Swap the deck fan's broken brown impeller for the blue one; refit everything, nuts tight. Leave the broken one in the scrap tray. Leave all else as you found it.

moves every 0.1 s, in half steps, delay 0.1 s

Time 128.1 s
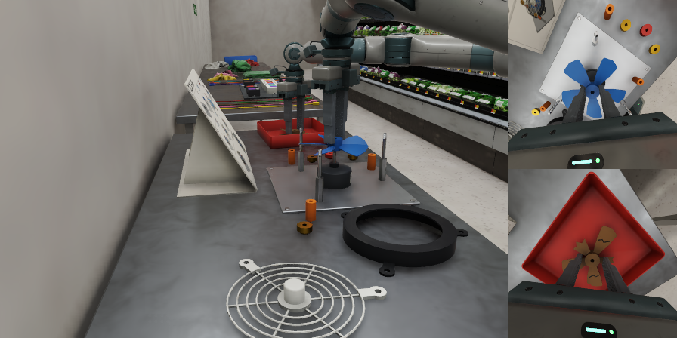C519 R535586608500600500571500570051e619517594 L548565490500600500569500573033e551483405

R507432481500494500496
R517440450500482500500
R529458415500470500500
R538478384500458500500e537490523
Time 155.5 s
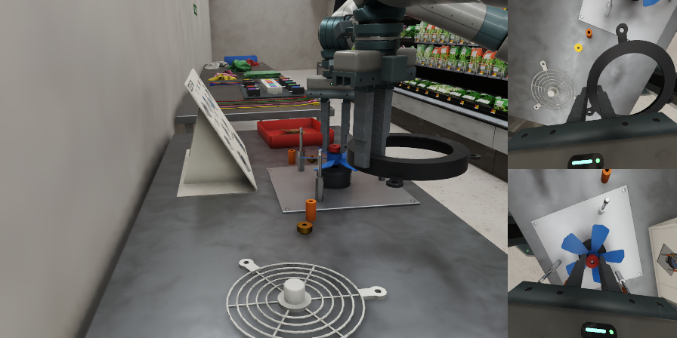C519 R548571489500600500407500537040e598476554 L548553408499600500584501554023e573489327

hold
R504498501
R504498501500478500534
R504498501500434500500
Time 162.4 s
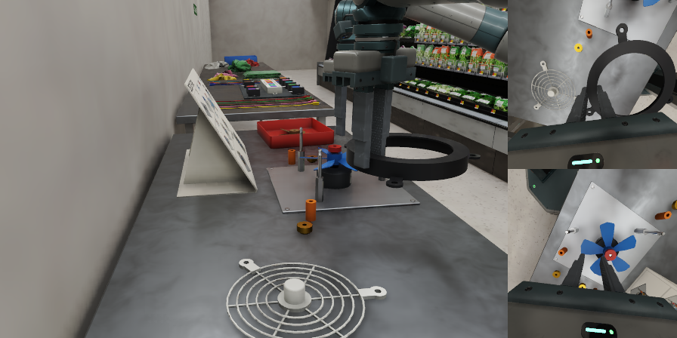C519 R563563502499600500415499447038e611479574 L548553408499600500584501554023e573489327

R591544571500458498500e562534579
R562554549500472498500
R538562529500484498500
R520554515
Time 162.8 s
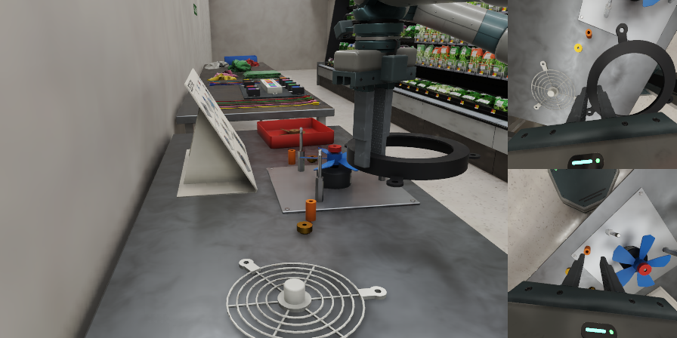C519 R577571513499600500429499429038e618485585 L548553408499600500584501554023e573489327

R509540505
R504524501
hold
hold
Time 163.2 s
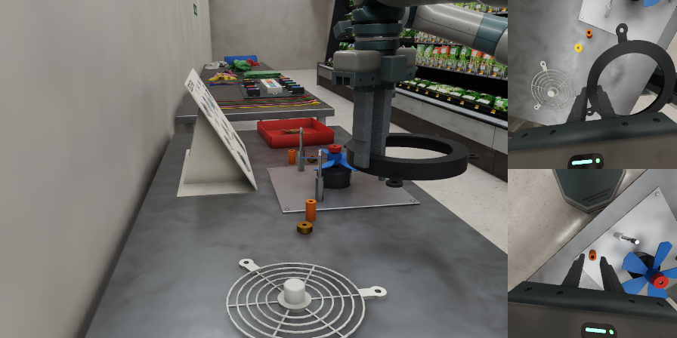C519 R578578514500600500431500428038e618488586 L548553408499600500584501554023e573489327

hold
hold
R502516502
R502534502
R502544502
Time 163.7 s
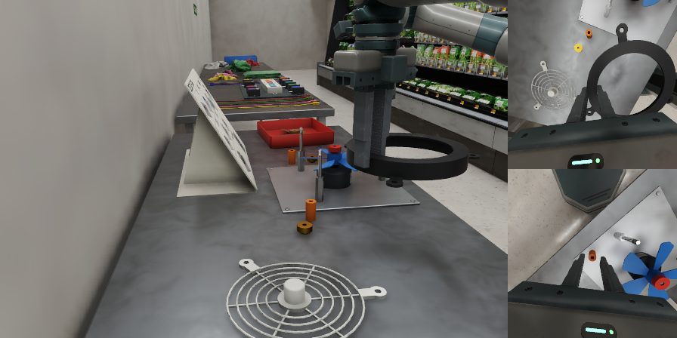C519 R578579514500600500430500428038e617490586 L548553408499600500584501554023e573489327

R502544500
R502532500
R502524500
hold
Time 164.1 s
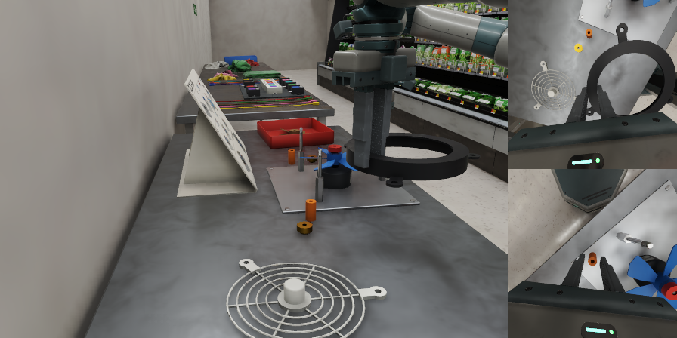C519 R578586514500600500430500428038e615494586 L548553408499600500584501554023e573489327

R502504500500500500462
hold
hold
hold
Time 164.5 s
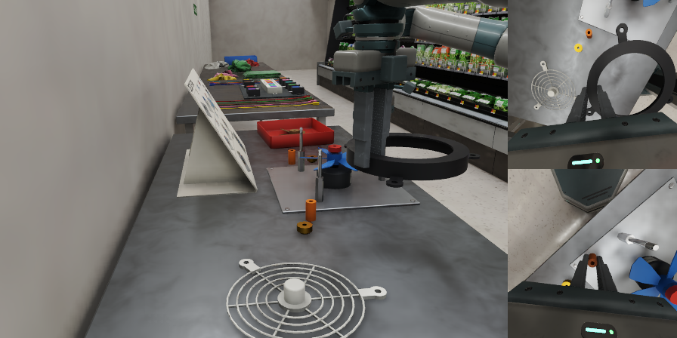C519 R578587514500600500430500428020e615494586 L548553408499600500584501554023e573489327

R502496500 L501496504
R502482500 L499496522
R501462504500496502500e510474499 L494494546
R501432520500486502500 L485492585
R498406542500472500500 L476488620
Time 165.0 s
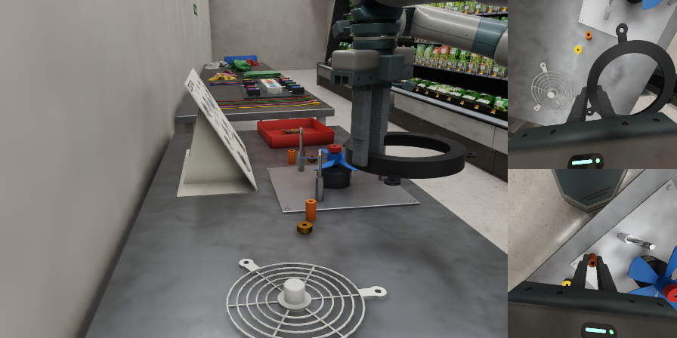C519 R578584514500600500431500427020e617491586 L547552412499600499584501554023e570487333

R497388566500458500500 L470486647e433464638
R497382582500446500500 L468486663e437464653
R498386589500442500500 L467486669502500502500
R499394585500444500500 L465486669
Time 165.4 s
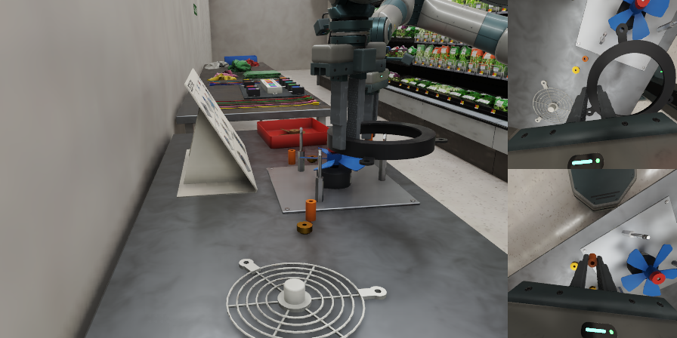C519 R577566525499600500451500413020e629485593 L541551435500600499584501554023e559481356

R499416566500454498500 L465486669
R500440548500466498500 L466488665
R501464526 L467498653e477502654
R500482512502490500500 L472510631e486508635
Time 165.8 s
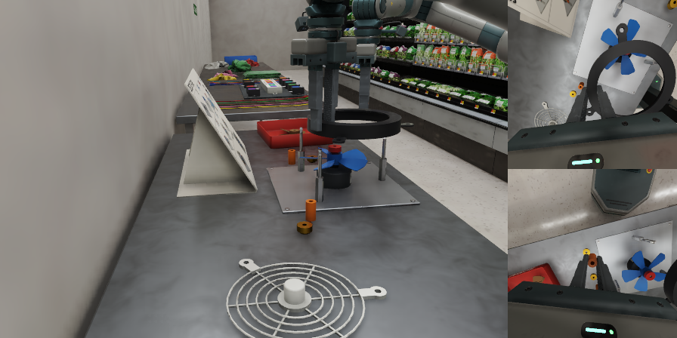C519 R576553536500600499474499404020e636484597 L535549463500600499584501554023e553479383

L482524592
L489530553
L495528520
L497520504
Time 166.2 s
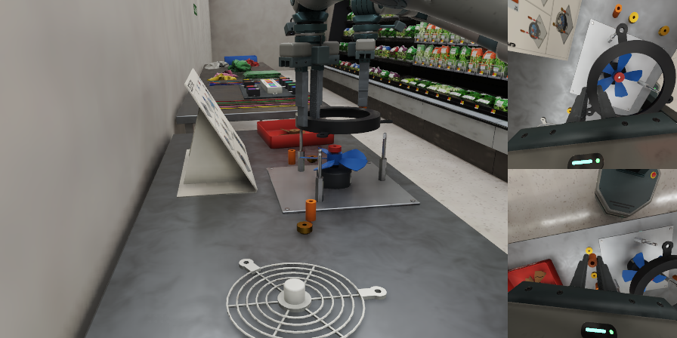C519 R576552537500600500476500403020e636483597 L531553478499600499584501554023e551481396

L500512498
hold
L502500498
hold
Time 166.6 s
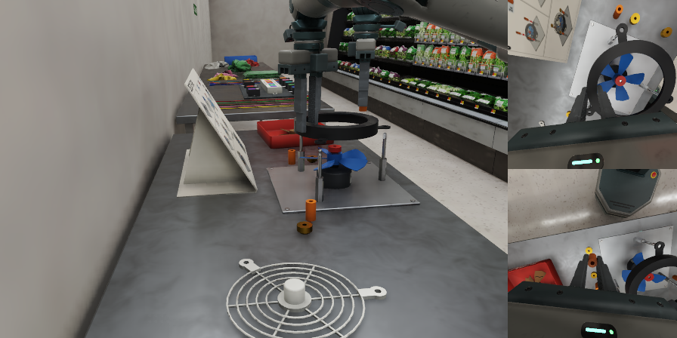C519 R576552537500600500476500403020e636483597 L531555479499600500584501554023e551482396

hold
hold
hold
R501498494 L501498494
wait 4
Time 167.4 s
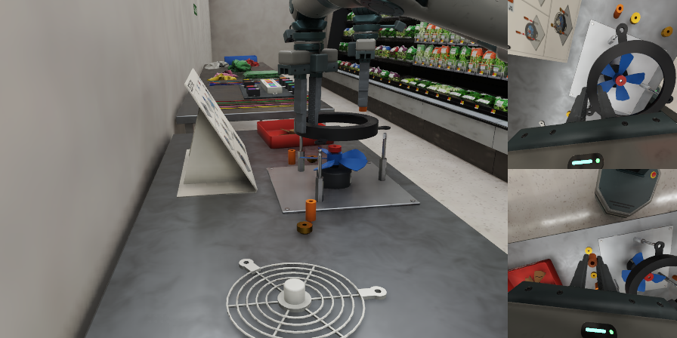C519 R576552536500600500476500403020e636483596 L531555478499600500584501554023e551482395

L502502498
L502506498
L502514498
L502518498
L503518496
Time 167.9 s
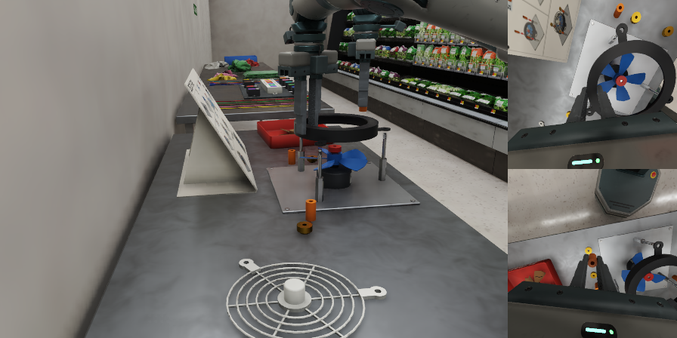C519 R576552536500600500476500403020e636483596 L531557478499600500584501554023e550483395

L503514496
hold
L500502498
hold
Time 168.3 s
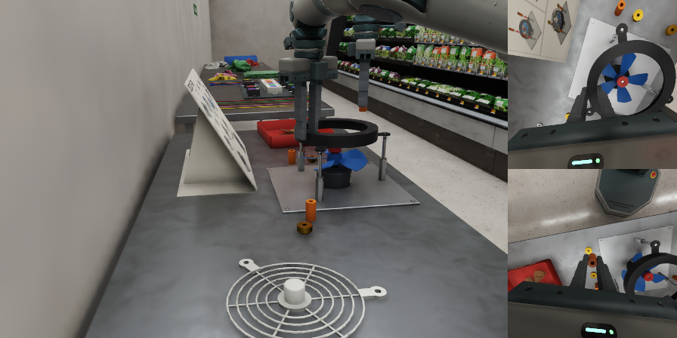C519 R576552536500600500476500403020e636483596 L531559478499600500584501554023e550484395

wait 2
L502500498
L502504498
L502510498
L502512498
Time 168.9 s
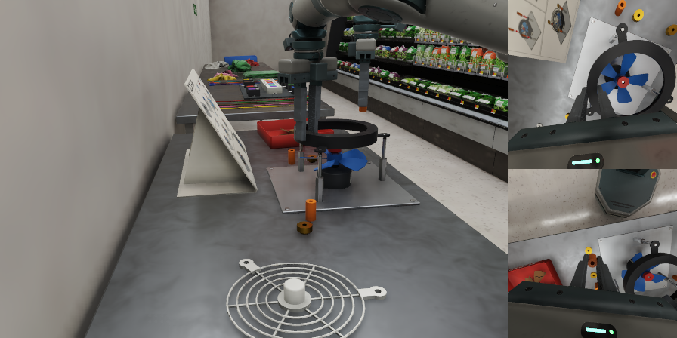C519 R576552536500600500476500403020e636483596 L531560478499600500584501554023e550485395

L502512498
L502510498
hold
hold
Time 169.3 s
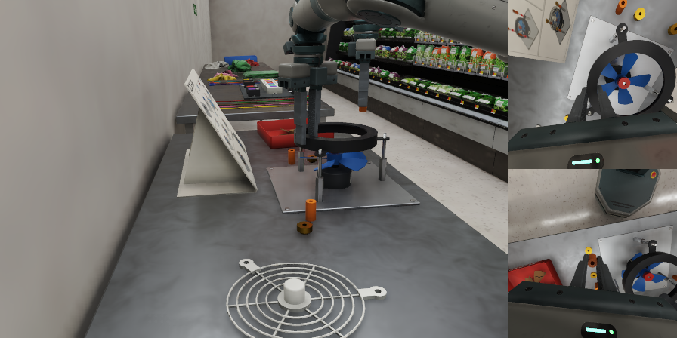C519 R576552536500600500476500403020e636483596 L531562478499600500584501554023e549486395

hold
hold
L502512498
L502526498
L502542498
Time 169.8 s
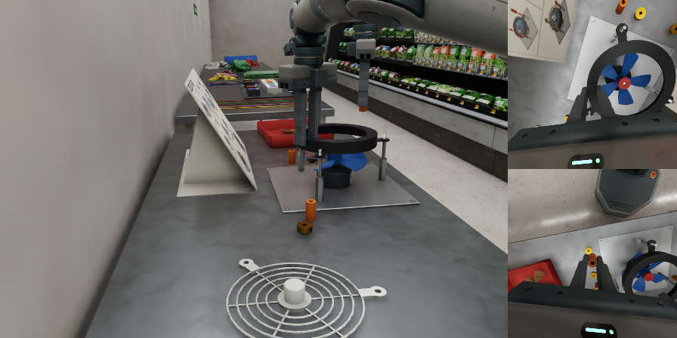C519 R576552536500600500476500403020e636483596 L531563478499600500584501554023e549487395

L502548498
L500544498
L502536498
L502524498
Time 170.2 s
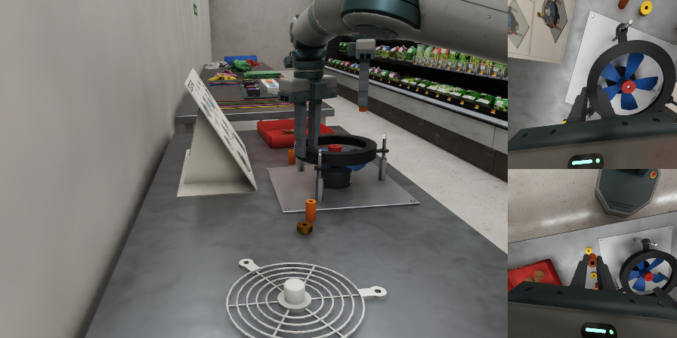C519 R576552536500600500476500403020e636483596 L531571478499600499584501554023e548491396

L502516498
hold
hold
hold
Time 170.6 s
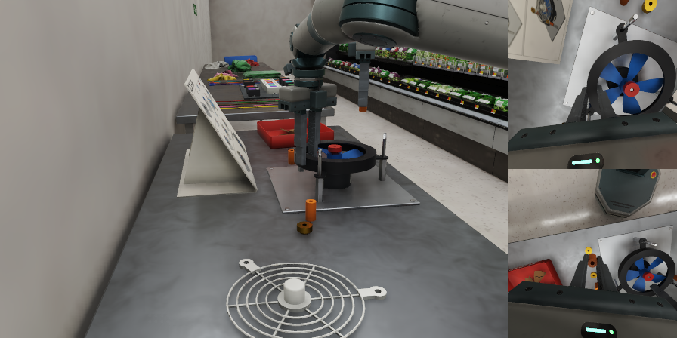C519 R576552536500600500476500403020e636483596 L531574478499600500584501554023e547492396

hold
L501500496500500500517
hold
hold
L502498498
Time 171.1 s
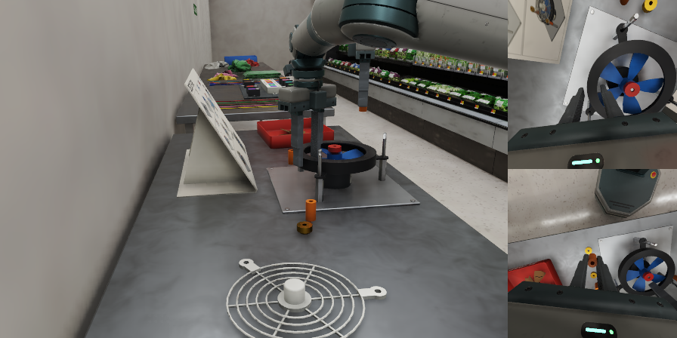C519 R576552536500600500476500403020e636483597 L531574478499600500584501554040e547493395

R502496486 L502486498
R504496468 L502468498
R505492432 L501440494500502500500
R506486394e440466448 L500414488500504500500e513454490
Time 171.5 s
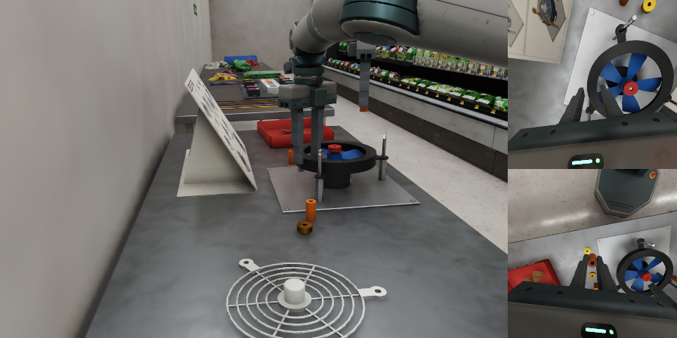C519 R576552532500600500476500403020e633482595 L531570478499600500584501554040e548491395

R509482360e423454425 L500406468502508500497
R510482338e411450407 L498420439500514500500
R510488336e410458401 L497448405500524500500
R510500348e416468402 L493474372500532500500
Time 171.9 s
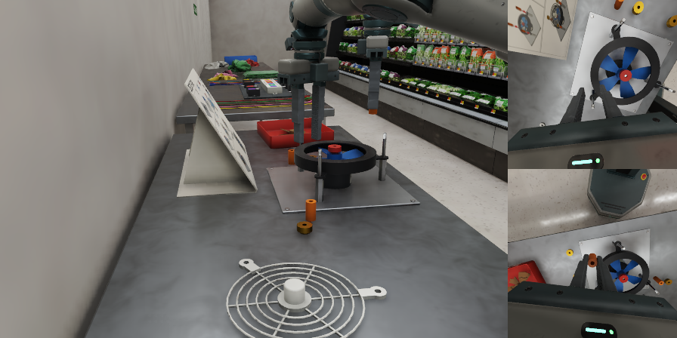C519 R578549508500600501476501403020e620474581 L530557470499600500588501548037e550484387

R508514380 L492498364500534498500
R506526422 L494518380500530498500
R505530460 L497544405498524498500
R504526486 L498574427498520500500
